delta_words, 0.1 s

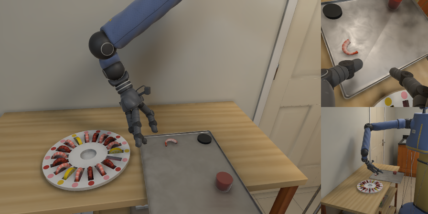R -21 478 651, 52 80 -30, -32 -15 -94, 95, tips 0 -35 175, 15 124 157, -15 42 178. Base. Camera 567, 2 49 87, 100 -3 0

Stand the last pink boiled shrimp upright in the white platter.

R right 35 down 7 away 22 tipnear 8 cw 21 tipright 11 open 1i500502498m500500501 B500500500
